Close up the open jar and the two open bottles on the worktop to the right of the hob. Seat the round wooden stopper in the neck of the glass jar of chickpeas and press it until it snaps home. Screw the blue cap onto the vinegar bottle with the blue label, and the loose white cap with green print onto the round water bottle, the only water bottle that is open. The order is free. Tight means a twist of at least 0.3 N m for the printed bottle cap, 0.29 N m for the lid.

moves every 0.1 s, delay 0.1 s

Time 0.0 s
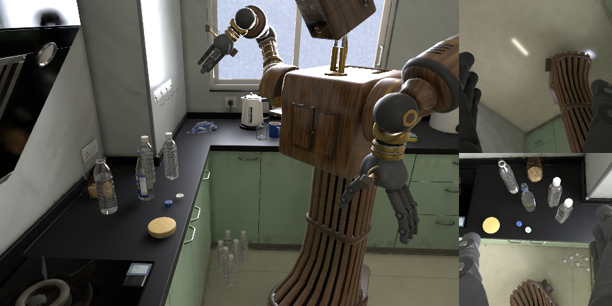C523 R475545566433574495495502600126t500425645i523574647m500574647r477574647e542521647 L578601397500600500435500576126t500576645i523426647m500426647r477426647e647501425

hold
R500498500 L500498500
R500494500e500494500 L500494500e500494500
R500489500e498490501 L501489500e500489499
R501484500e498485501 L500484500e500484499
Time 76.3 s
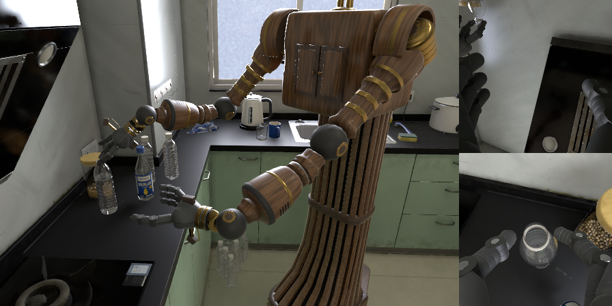C523 R378621523426564479472500596043t500468645i523601630m500529646r477601631e494589580 L445618435407500538462499407111t500565645i523436646m500436647r477437647e566579451

Rt500505500m500496500
Rt500505500m500496500r500501499
Rt500505500m500496500
Rt500505500m500496500
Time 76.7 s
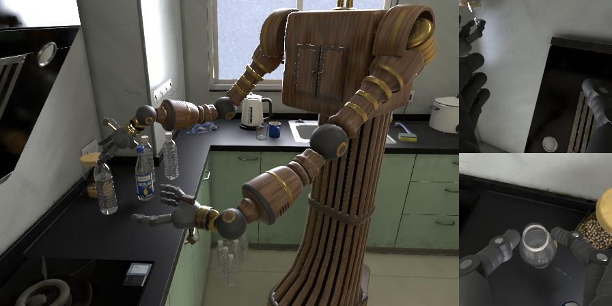C523 R378621523426564479472500596033t500473645i523601630m500524646r477602629e494589581 L445618435407500538462499407111t500565645i523436646m500436647r477437647e566579451

Rt500505500m500496500
Rt500505500m500496500
Rt500505500m500496500
Rt500500499m500496500
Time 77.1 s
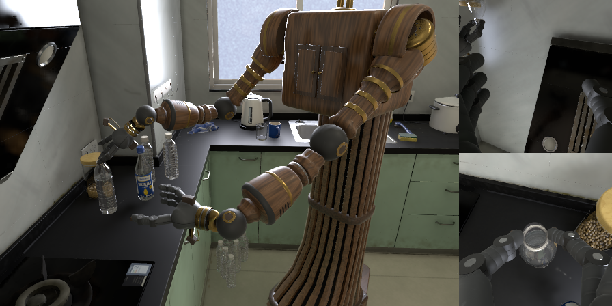C523 R378621523426564479472500596024t500478645i523601630m500520646r477602629e494589581 L445618435407500538462499407111t500565645i523436646m500436647r477437647e566579451

Rt500504498m500494498
Rt500514495i500498501m500480492r500496504
Rt500523490i500495504m500469484r500494505
Rt500525489i500493506m500466482r500494505
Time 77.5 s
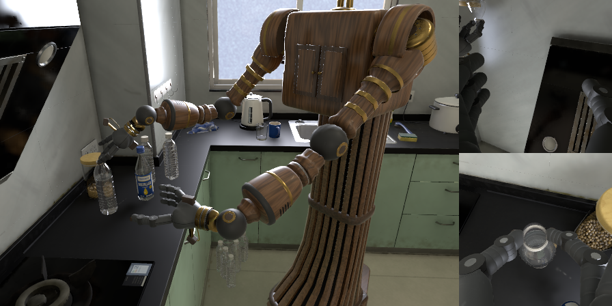C523 R378621523426564479472500596021t500479645i523599632m500518646r477601630e494589581 L445618435407500538462499407111t500565645i523436646m500436647r477437647e566579451

Rt500525489i500494505r500494505
Ri500496503m500466481r500494505
Ri500496503r500493505
Rm500465481r500494504
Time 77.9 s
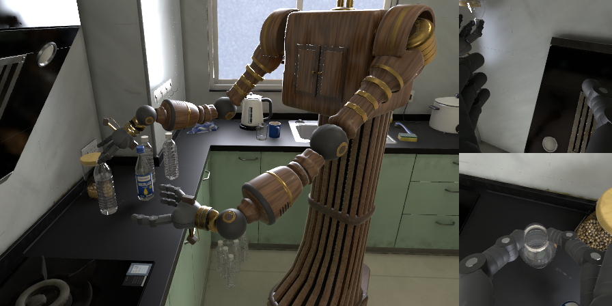C523 R378621523426564479472500596019t500481644i523592638m500518646r477594636e494589581 L445618435407500538462499407111t500565645i523436646m500436647r477437647e566579451

hold
Rr500495503
R500497500
R501495500i500499500r500495503
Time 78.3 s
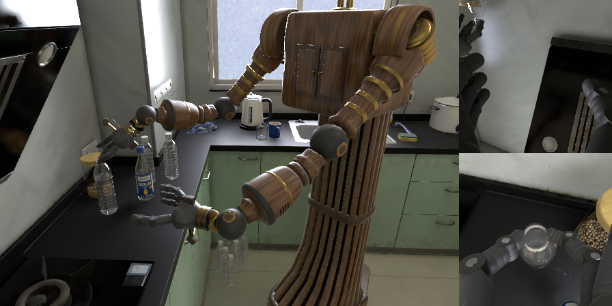C523 R378621523426564479472500596019t500481644i523590640m500518646r477588641e494589581 L445618435407500538462499407111t500565645i523436646m500436647r477437647e566579451

R503493501
R506491502
R509492502i500496502r500498501
R511493503i500494503
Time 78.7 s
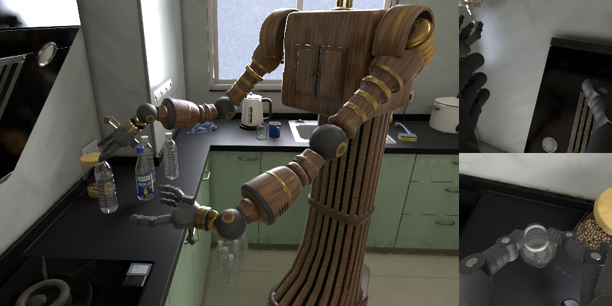C523 R380619523427564479472500596019t500481644i523588640m500518646r477584643e494590582 L445618435407500538462499407111t500565645i523436646m500436647r477437647e566579451

R511494503
R510495503i500494503r500498501
R509498503
R509499502i500495502
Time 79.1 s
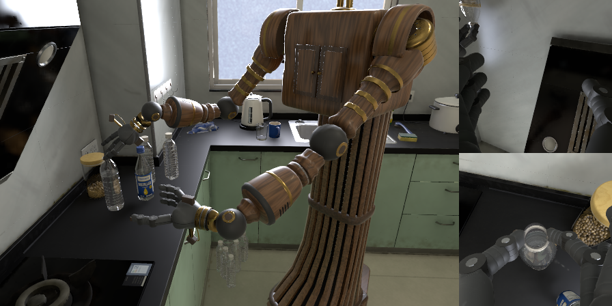C523 R384617524426564479472500596019t500481644i523581644m500518646r477582643e496590586 L445618435407500538462499407111t500565645i523436646m500436647r477437647e566579451

R508501501
R504501501
R502501500
hold
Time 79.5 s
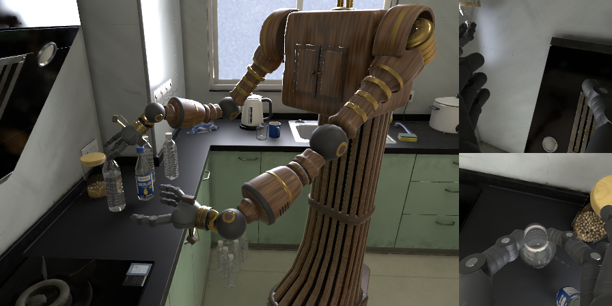C523 R386619525426564479472500596019t500481644i523577645m500518646r477582644e498591588 L445618435407500538462499407111t500565645i523436646m500436647r477437647e566579451

hold
hold
R502497501
hold
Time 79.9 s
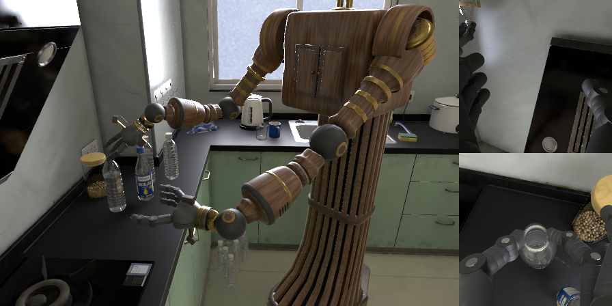C523 R386619525426564479472500596019t500481644i523577645m500518646r477582644e498591587 L445618435407500538462499407111t500565645i523436646m500436647r477437647e566579451

R501499500
R501501500
R501502500
R502502501
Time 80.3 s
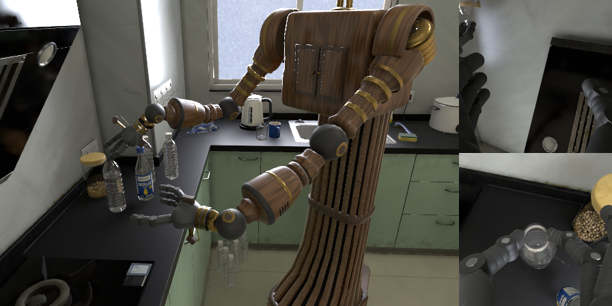C523 R386620525426564479472500596019t500481644i523577645m500518646r477582644e498591587 L445618435407500538462499407111t500565645i523436646m500436647r477437647e566579451

R502501501
R501500500
R501501500
R501503500
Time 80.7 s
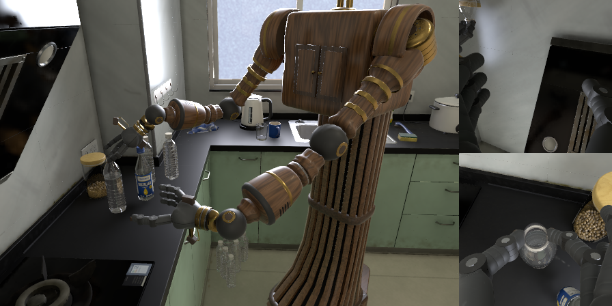C523 R386621525426564478472500596019t500481644i523577645m500518646r477582644e499592587 L445618435407500538462499407111t500565645i523436646m500436647r477437647e566579451

R501504501
R501498501
R500498501
hold
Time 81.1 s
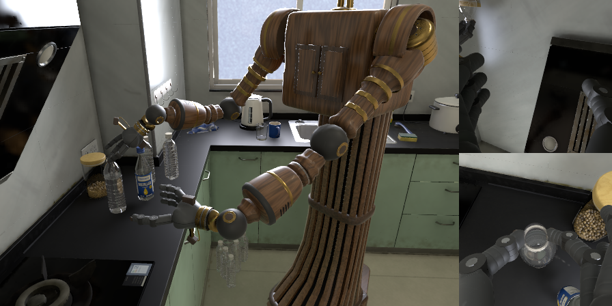C523 R387621525426564479472500596019t500481644i523577645m500518646r477582644e499592587 L446618435407500538462499407111t500565645i523436646m500436647r477437647e566579451

hold
hold
hold
R500500501t500512496m500481493
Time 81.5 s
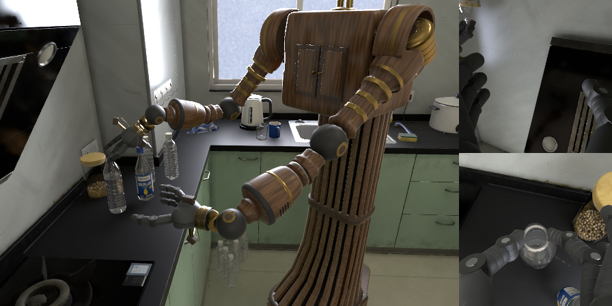C523 R386621525426564479472500596019t500481644i523577645m500518646r477582644e499592587 L445618435407500538462499407111t500565645i523436646m500436647r477437647e566579451

Rt500500499m500499500
Rt500498500m500501500
Rt500497500m500502500
Rt500497500m500503500
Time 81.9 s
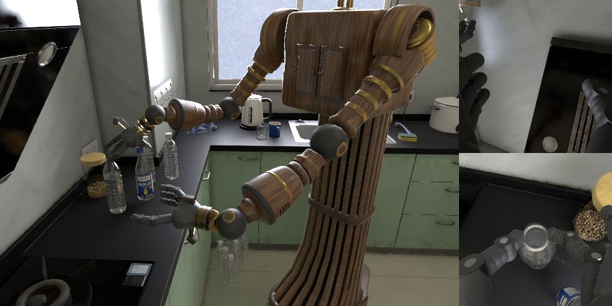C523 R386621525426564479472500596024t500479644i523577645m500520646r477582644e499592587 L445618435407500538462499407111t500565645i523436646m500436647r477437647e566579451

Rt500492500i500507497m500508500r500506497
Rt500483500i500516491m500515500r500512492
Rt500481500i500517491r500512492
Rt500483500i500516490r500510493
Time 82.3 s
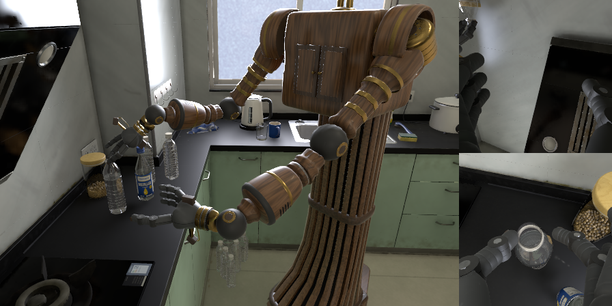C523 R386621525426564479472500596044t500468645i523587641m500530647r477589640e499592587 L445618435407500538462499407111t500565645i523436646m500436647r477437647e566579451

Rt500492500i500511492r500511492
Rt500501500i500507494r500508493
Rt500504500r500506495
Ri500503497
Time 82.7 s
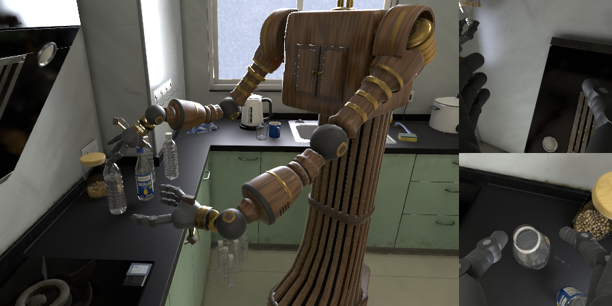C523 R386621525426564479472500596059t500459645i523600632m500536646r477600631e499592587 L445618435407500538462499407111t500565645i523436646m500436647r477437647e566579451

Ri500503497
hold
Rt500501500i500504496
hold
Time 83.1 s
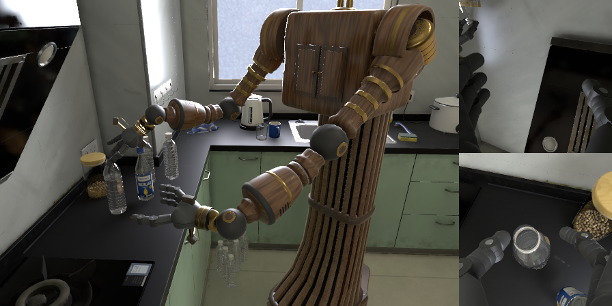C523 R386621525426564479472500596057t500461645i523600632m500536646r477603629e499592587 L445618435407500538462499407111t500565645i523436646m500436647r477437647e566579451

R503497500i500503498
R507493500
R510486501
R514479501
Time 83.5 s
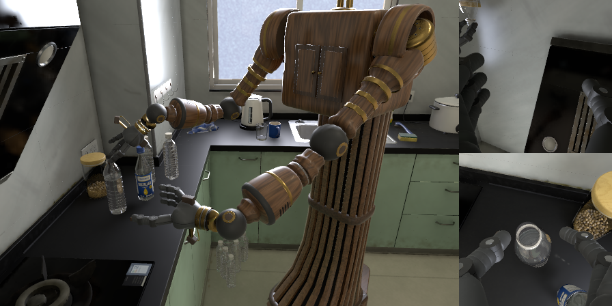C523 R388619525426564479472500596056t500462645i523602630m500536646r477603629e499592588 L445618435407500538462499407111t500565645i523436646m500436647r477437647e566579451

R515475500
R513473501
R509475501
R506482500
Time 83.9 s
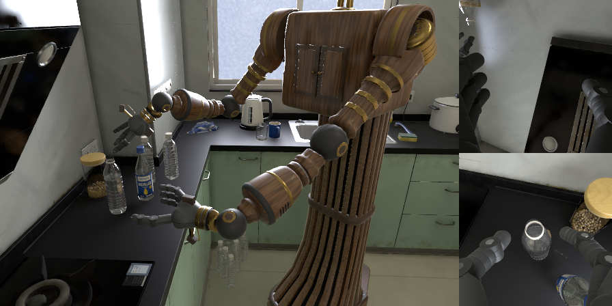C523 R394608525426564479472500596056t500462645i523602629m500536646r477603629e499591593 L445618435407500538462499407111t500565645i523436646m500436647r477437647e566579451

R503489500
R501495500
hold
hold
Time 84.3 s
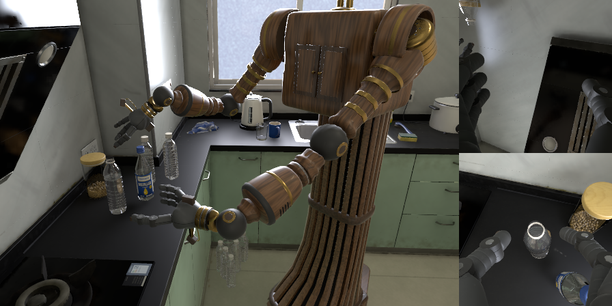C523 R395604525426564479472500596056t500462645i523602629m500536646r477603629e498589595 L445618435407500538462499407111t500565645i523436646m500436647r477437647e566579451

Rt500499501i500499501m500502501r500499501
Rt500489503i500492506m500511502r500492506
Rt500479504i500482513m500522503r500482513
Rt500469501i500476515m500532500r500480514
R501499500t500472498i500479512r500479512
Rm500517497r500485507
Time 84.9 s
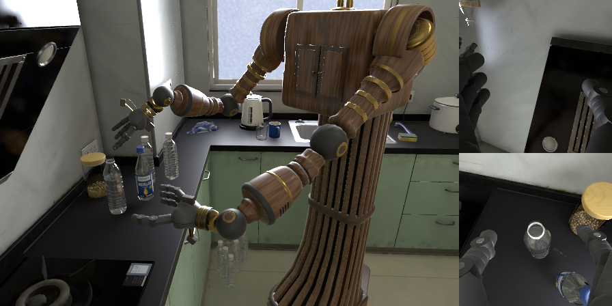C523 R395604525426564479472500596105t500439649i523584642m500562649r477586642e498589595 L445618435407500538462499407111t500565645i523436646m500436647r477437647e566579451

Rt500489497m500508498r500491503
hold
Rt500497499
R503500499501498500500t500507499i500491500m500492500r500492500
